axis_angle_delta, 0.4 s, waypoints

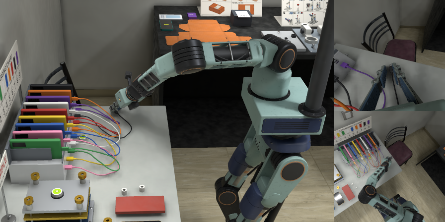R 580 -243 32, 38 -59 -71, -84 -54 0, 21. Base. Camera 516 1396 1041, -8 -84 -53, -100 7 4

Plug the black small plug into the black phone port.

position: 0.0 -0.1 -1.2; rotation: 0.22 -0.77 0.60 0.2
base: 0.0 0.0 0.0
